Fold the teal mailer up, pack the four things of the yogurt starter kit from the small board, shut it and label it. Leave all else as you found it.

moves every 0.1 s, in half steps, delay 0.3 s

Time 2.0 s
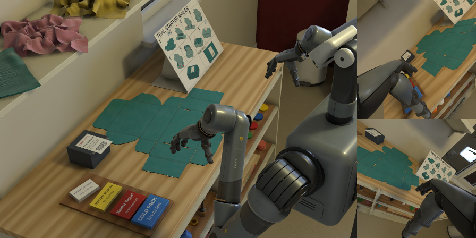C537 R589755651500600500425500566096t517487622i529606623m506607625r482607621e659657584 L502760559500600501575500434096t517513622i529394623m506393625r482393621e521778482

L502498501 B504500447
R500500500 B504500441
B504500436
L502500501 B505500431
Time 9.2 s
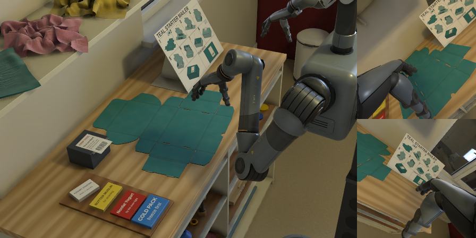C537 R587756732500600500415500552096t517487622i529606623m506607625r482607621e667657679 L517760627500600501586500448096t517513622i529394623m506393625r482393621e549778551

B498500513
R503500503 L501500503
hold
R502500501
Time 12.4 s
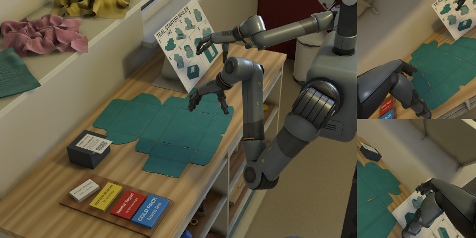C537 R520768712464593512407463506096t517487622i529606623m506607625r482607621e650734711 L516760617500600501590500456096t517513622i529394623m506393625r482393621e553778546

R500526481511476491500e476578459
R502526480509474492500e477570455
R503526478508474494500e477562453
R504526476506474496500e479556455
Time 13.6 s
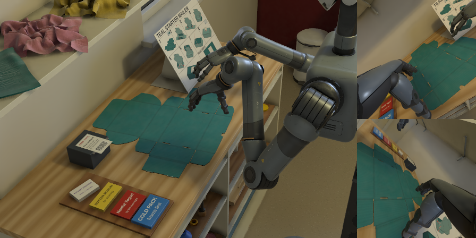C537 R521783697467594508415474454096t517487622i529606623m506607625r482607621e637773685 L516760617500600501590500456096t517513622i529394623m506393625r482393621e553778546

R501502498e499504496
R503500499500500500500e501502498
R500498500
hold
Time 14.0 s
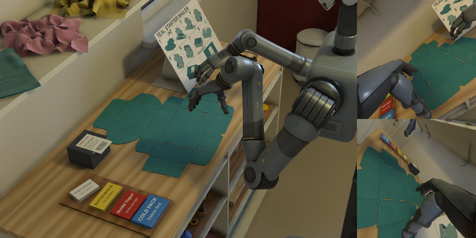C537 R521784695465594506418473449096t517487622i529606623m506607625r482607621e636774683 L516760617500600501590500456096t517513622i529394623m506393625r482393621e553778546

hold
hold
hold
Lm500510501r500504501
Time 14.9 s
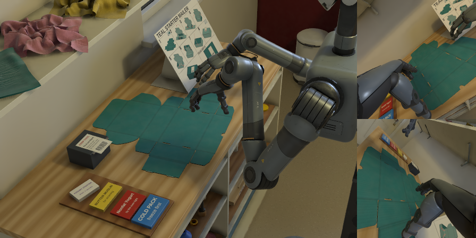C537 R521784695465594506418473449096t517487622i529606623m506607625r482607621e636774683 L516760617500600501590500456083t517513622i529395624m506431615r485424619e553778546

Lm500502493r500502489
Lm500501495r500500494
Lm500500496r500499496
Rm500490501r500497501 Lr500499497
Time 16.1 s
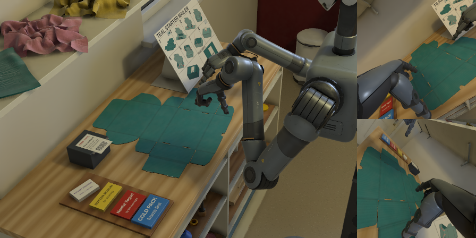C537 R521784695465594506418473449071t517487622i529605624m506545580r487540573e636774683 L516760617500600501590500456071t517513622i529395624m506456575r487460567e553778546

R479508508t500509502i499486502 L461524498500506500500t500491502i499514502
R460514514t500510502i499485497m500500499 L430542496500510500500t500490502i499515497
R446518516t500512500i499487491 L412554493500512500500t500488500i499513491e490494459
R441520519t500511495i499488486 L403558494500514500500t500489495i499512486e486492464
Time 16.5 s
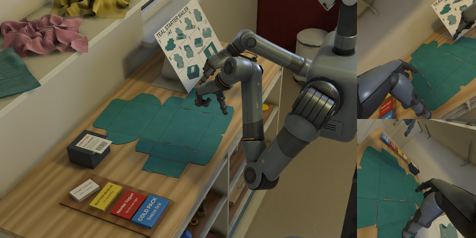C537 R520785696465594506418473449062t517491623i528596625m506544576r487540567e634774683 L512762617500600501589500454062t517509623i528404625m506456575r487460567e553778544

R441522521t500510492 L397560492500516500500t500490491i499511488e487490475
R440522523t500511485i500497493 L395562494499516502500t500489485i499510493e484488484
R441522525t500510494i500497499m500500499 L394566495499516502500t500489488i499510498e479486493
R440522525t500498501i500500499m500500499 L391566494499516502500t500489493i499511500
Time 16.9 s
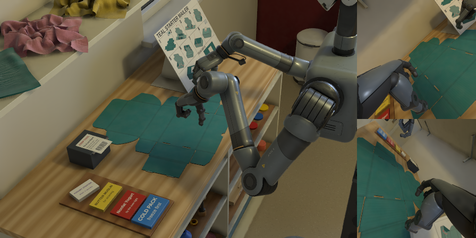C537 R507790700466594506418473449038t517507620i527579612m506544575r487540567e623772685 L491775615501600500584499445037t517493619i527422611m506456575r487460567e550776538

R440526523t500501496i500499499m500501500 L391566494501516503500t500490498i499512500
R443530521t501507497i500494498m500500499r500500499 L393566493501516503500t500489500i499505500
R452538518t500499499i500500499m500500501r500501500 L404568492501516503500t500491500i499505500
R464544514t500500497i500502500 L420570493501512503500t500493500
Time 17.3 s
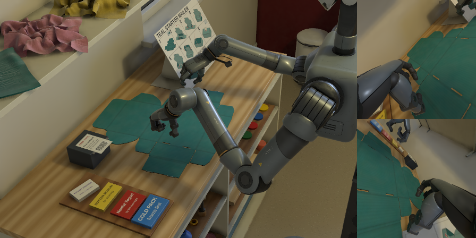C537 R494795706466594505418473449032t517512613i527577609m506544574r487540567e610767686 L468789614501600500576499435017t517479608i525436609m506456575r487460567e544772538

R476546509r500500501 L450578499501506503500t500493500
R485540508t500501497 L477574501t500501499i499505498m500500499r500500499
R495522503 L494542500t500504499i500501499m500500499r500500499
Lt500499500m500501500r500499500
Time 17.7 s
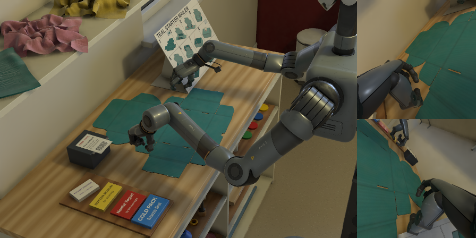C537 R485806709466594505419473449028t518516608i527577608m506544575r487540567e600762685 L450807613501600500570500429003t517468608i525441609m506456575r487460567e537767541

L502500501t500497500i500498501r500500501
L502500501500500500500t500496500
R500506500 L498502499t501496498i500504498m500500499r500500499
R499522497 L494506498t500499500i500499500m500499500r500500499
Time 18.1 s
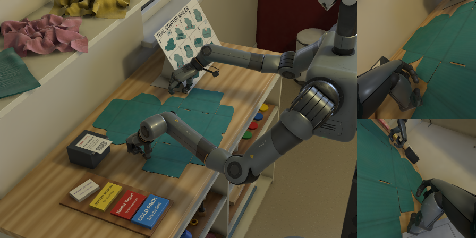C537 R485807709465594506419473449028t518516608i527577609m506544575r487540567e599762684 L450810614500600500570501429002t517468608i525442609m506457575r487460567e538768542

R497532495 L495510496t500499500i500499500
R499526497 L499512497i500498501r500500501
R503516499 L501512498
R504504499 L503508499
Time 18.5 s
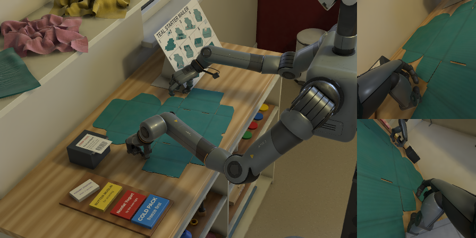C537 R484812708465594506419473449028t518516608i527577609m506544575r487540567e598762683 L449812613500600500570500429001t518466607i525442608m506456575r487460566e538768543

R506500500 L504506499
R506502500t499499500 L507506498
R507504498 L509504497t500500501
R509504497 L512504495
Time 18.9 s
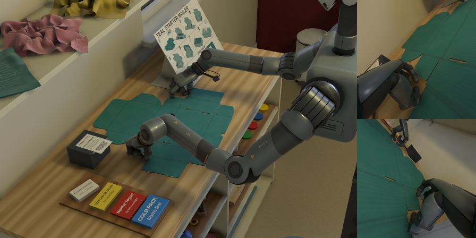C537 R485813708465594506419473449028t517516608i527577609m506544575r487540567e599763683 L450813613500600501570501429000t517465607i525442608m506456575r487460567e538768542

R512504495 L513504494i500500501
R515504492498502499500t501499500 L510504495498502499500
R522506490498504499500 L510504495498504499500t499502501
R530508486500506500500t502499500 L515506492501506498500
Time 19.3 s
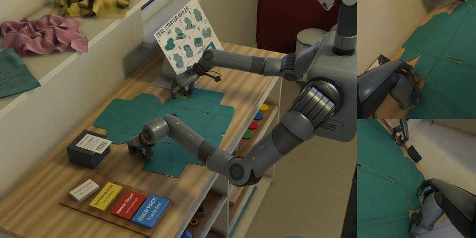C537 R487813707465594506418473449028t516516608i527577609m506544575r487540567e601764683 L452812612499600500570501429000t517464607i525442609m506456575r487460567e540769541

R537510483500506500500 L520506490501506498500i500499501
R543514478498506499500 L521504486498508499500t500502501
R545516477498508499500t503498501 L521504488498508499500
R545518479498508499500 L520506490501508498500
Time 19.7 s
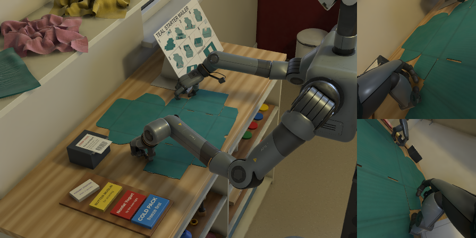C537 R494813704466594508416474452028t516516607i527577609m506544575r487540567e609770681 L455812611500600500567501426000t517465607i525442609m506456575r487460567e541770538

R539520483497506501500t504497501 L519506493501508498500
R530520486497506501500t505497501 L514506496t501501501
R521520492 L509506499
R512520495t506496501 L504506501498502499500
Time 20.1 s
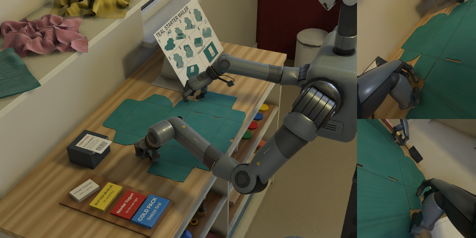C537 R502813700466594510414474456027t515517607i527577609m506544575r487540567e620775679 L459812608499600501563501422001t517466608i525441609m506456575r487460567e543771535

Rt507495501
Lt501501500i500501499
Rt507494501
R505510497t508494501 L499496502
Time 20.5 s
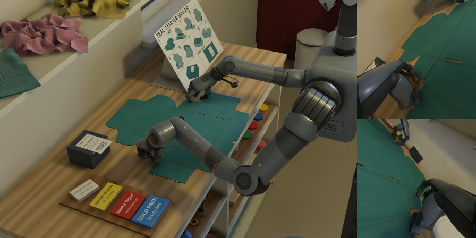C537 R504813700466594511414474457026t515518607i527577609m506544575r487540567e622776678 L459812608499600500562500422001t517466608i525441609m506456575r487460567e544772534

R505476497496502499500 L497470503501500498500
R510446489494504498500t506495500 L499444510501504498500t501504500i501495500
R531440464492510498500t499500500 L515438524500516500500t500509500i501490500
R559460435491518495500t495503499 L536450537500532500500t499514500i501485501
R573480416490524493500e564536432 L556468549501546498500t499515502i501484502
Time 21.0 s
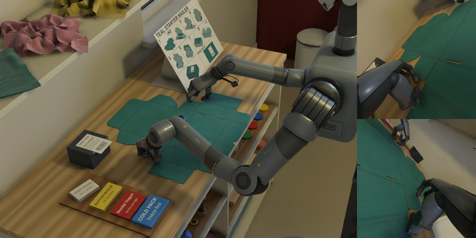C537 R505807699468594509413475458032t523512609i527577609m506544575r487540567e623776678 L459806609500600500561500421003t518467608i525441609m506456575r487460567e542770534

R579494412488528492500e567536416 L566482557501554498500t499517509i501483509
R581502411489530490500t499501500e569528409 L566488563501556498500t500516514i501486515
R582502409489528490500 L567488566501556498500t500517512i501484512
R581500411490528491500e577504430 L568486564501556498500t500516506i501484505
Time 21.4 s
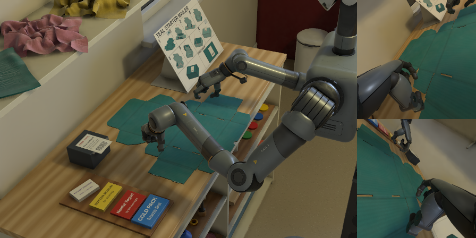C537 R520802683474596507406477476029t518515608i527577609m506544575r487540567e637783665 L470798620500600500533500406030t517485611i527421613m506456575r487460567e539768535

R583500411490528491500e577494437 L566490561501556498500t500514501i501488501
R580502414489526490500e575488449 L563500558501552498500t501509499i501491499
R568512425490524491500e569482455 L552516548501544498500t500506499
R549536446494516494500e555482459 L529540528501526498500
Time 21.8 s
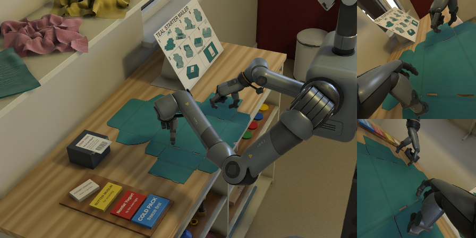C537 R536802666481598505402482496029t518515608i527577609m506544575r487540567e654784648 L483796632500600500496500400060t516505623i528401625m506456575r487460567e534765542

R530550466495510496500e539484464 L511550510
R514534483 L502534501500502500500
L500510500
hold
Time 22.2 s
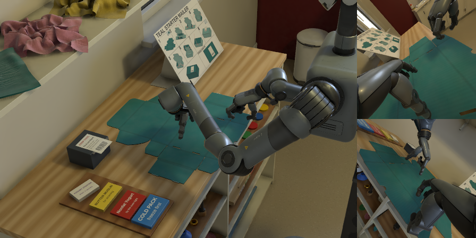C537 R550807652487599502402487512029t518515608i527577609m506544575r487540567e666781639 L492801641501600500470500405071t517513622i529395624m506456575r487460567e534765548

hold
L502504501
L503514497500502500500
L506524494500504500500
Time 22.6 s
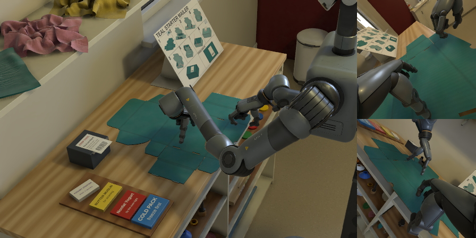C537 R550809650488599501402488514029t518515608i527577609m506544575r487540567e667780639 L492804641500600500469500405071t517513622i529395624m506456575r487460567e535765548

L506528496
L503528499
L501528498
L501532498
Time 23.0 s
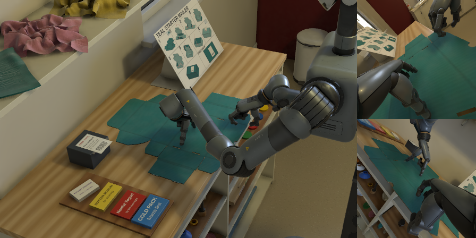C537 R550809650488599501402488513029t518515608i527577609m506544575r487540567e667780639 L493808641500600500467501405071t517513622i529395624m506456575r487460567e536766548

L501534498t501500500
L501536498
L501538498t501499501
Lt501498501
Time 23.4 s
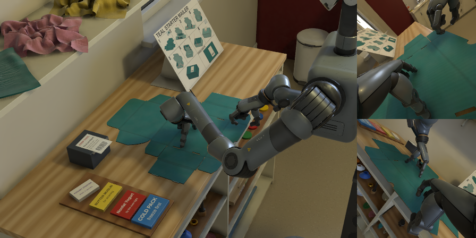C537 R551809650487599501402487513029t518515608i527577609m506544575r487540567e667780639 L493809641500600503467503406072t516514621i529394624m506456575r487460567e536766548

hold
Lt501497501
Lt501496501
hold
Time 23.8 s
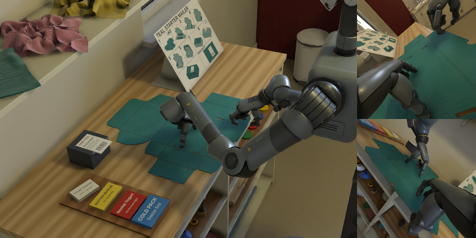C537 R551809650487599501402487513029t518515608i527577609m506544575r487540567e667780639 L493809641500600503467503406073t516515621i529395624m506456575r487460567e536766548

R493500502
R492496493500502500500e500500500 L501540498t502495502
R491498489502504507500e509496497
R495512496504504520500e535484495 Lt502494502
R497526501503502530500e552474494
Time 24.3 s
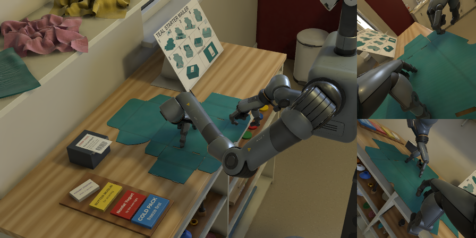C537 R551808649487599501402487514029t518515608i527577609m506544575r487540567e667780639 L493809641500600503467503406073t517515621i529394624m506456575r487460567e536766548

R498528506504500535500
R496528507506500533500 Lt501493502
R491528508504500527500
R484524510502498520500
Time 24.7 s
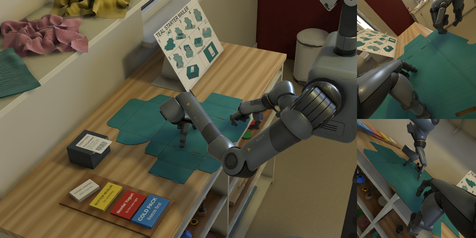C537 R550811648467594505407467515029t518515608i527577609m506544575r487540567e676776636 L493809641500600503467503406073t517515621i529394624m506456575r487460567e536766548

R469516519 Lt502492503
R461506523
R474492517499502497500
R489482507499502496500
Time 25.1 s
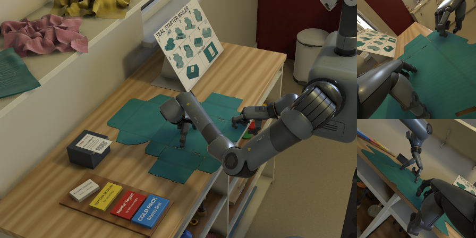C537 R547815649454588507413453513029t518515608i527577609m506544575r487540567e676775632 L493809641500600503467503406073t517514621i529394624m506456575r487460567e536766548

R493478502498500493500 Lt501492502
R492478504497500491500 Lt501491503
R489476507497500489500
R485472508499500491500t500501499 Li500501501
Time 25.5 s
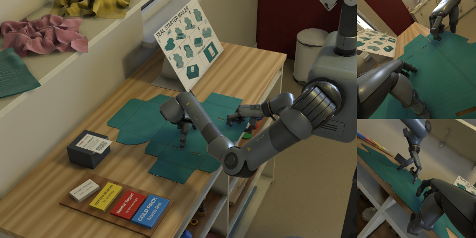C537 R544813651455589507412455514029t517515608i527577609m506544575r487540567e673777635 L493809641500600503467503406072t517514622i529394624m506456575r487460567e536766548

R480464510
R472456514
R467458519t500502498 Li500502501
R462464521 Lt502491503
